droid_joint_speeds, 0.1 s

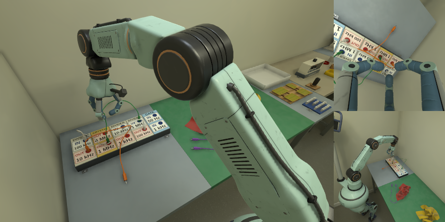R joints 8 35 63 12 81 -79, 575 -31 249, -7 19 -98, 37 92 15, 26, tips 0 -21 132, 18 11 133, -18 10 133. Torso joints 273. Base. Camera 136 206 671, 43 -62 -66, -81 -58 1

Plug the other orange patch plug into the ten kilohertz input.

[0.12, 0.42, 0.13, 0.42, 0.21, -0.10, 0.82, 0.000, 0.000, 0.000, 0.000, 0.000, 0.000, 0.000, 0.000, 0.000, 0.000, 0.000, 0.000, 0.00]
